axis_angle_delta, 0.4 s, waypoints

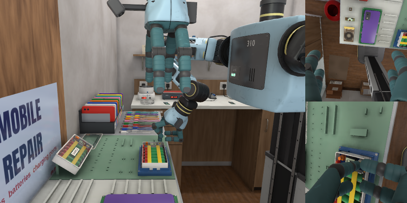R 341 -139 57, 47 -28 -84, -88 -6 -48, 0, tips 1 1 132, 19 13 105, -19 12 105, -19 -12 105. L 402 251 314, 0 0 -100, 0 -100 0, 112, tips 19 66 131, 19 -66 131, -19 -66 131, -19 66 131. Base. Camera 467 616 351, -12 -97 -20, -99 12 1

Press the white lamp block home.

right position: 0.0 -0.1 -0.8; rotation: -0.87 -0.10 -0.48 0.1; thumb: 0.0 0.1 0.0; index: 0.0 0.0 0.0; middle: 0.0 0.0 0.1; ring: 0.0 0.0 0.1
left position: 0.0 0.0 0.0
base: 0.0 0.0 0.0
